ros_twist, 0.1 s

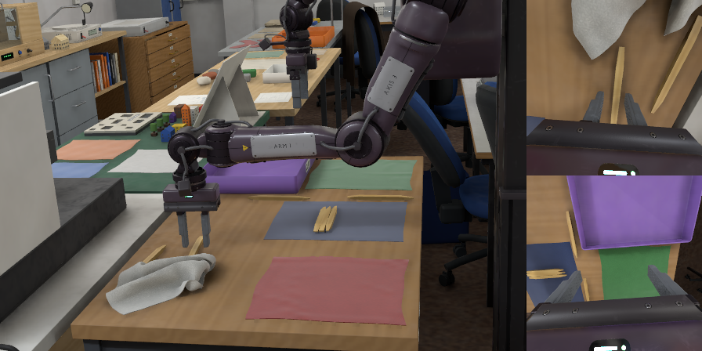R 409 -308 226, 0 0 -100, 0 -100 0, 110. L 570 179 27, 0 0 -100, 100 8 0, 34. Base. Camera 94 1630 618, 21 -93 -29, -98 -20 -7

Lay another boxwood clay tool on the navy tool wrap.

right_twist: {linear: {x: 0.000, y: 0.000, z: 0.000}, angular: {x: 0.00, y: 0.00, z: 0.00}}
right_gripper: {position: 0.110}
left_twist: {linear: {x: 0.005, y: -0.004, z: -0.014}, angular: {x: 0.00, y: 0.00, z: 0.00}}
left_gripper: {position: 0.034}
cmd_vel: {linear: {x: 0.000, y: 0.000}, angular: {z: 0.00}}
